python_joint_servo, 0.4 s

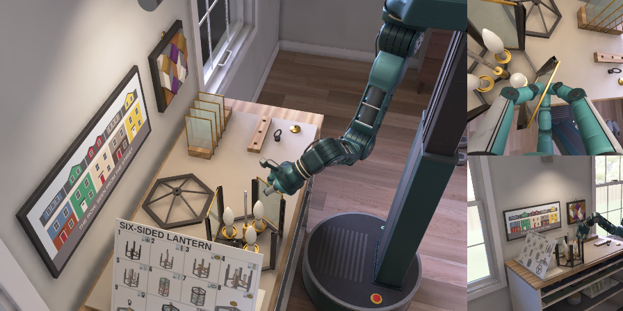R joints -69 21 109 -31 -86 164, 367 362 1035, 52 -24 -82, -46 -89 -3, 0, tips 0 -10 152, 6 3 152, -6 3 151. Torso joints 753. Base. Camera 174 1265 2116, 23 -66 -71, -95 -30 -3
arm.servo_j([-1.208, 0.369, 1.895, -0.538, -1.493, 2.859])
arm.gripper.move(0.000)
arm.move_thumb(0.000, -0.010, 0.152)
arm.move_index(0.006, 0.003, 0.152)
arm.move_middle(-0.006, 0.003, 0.151)
torso.move(0.753)
base.move(0.000, 0.000, 0.000)

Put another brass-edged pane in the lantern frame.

arm.servo_j([-1.208, 0.337, 1.858, -0.541, -1.431, 2.897])
arm.gripper.move(0.013)
arm.move_thumb(0.000, 0.010, 0.141)
arm.move_index(-0.016, -0.009, 0.135)
arm.move_middle(0.014, -0.009, 0.136)
